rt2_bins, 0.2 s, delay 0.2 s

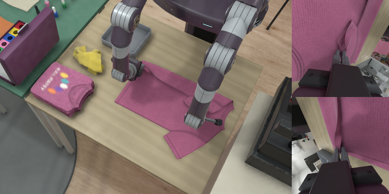R 291 -165 27, -71 -1 -70, 70 1 -71, 9. L 366 197 29, -58 -1 -82, -82 -2 58, 8. Base. Camera 1016 298 1300, -41 -25 -88, -51 86 0

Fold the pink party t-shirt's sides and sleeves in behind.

0 125 128 128 129 116 126 229 127 128 128 128 122 128 230 128 128 128
